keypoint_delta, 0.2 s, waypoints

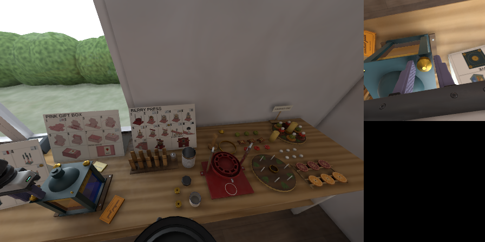R -531 483 169, 0 100 0, -98 0 -19, 35. Base. Head -7 39. Camera 677, 0 63 78, 100 0 0

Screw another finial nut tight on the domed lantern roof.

R500500500500499501500499500 E499500
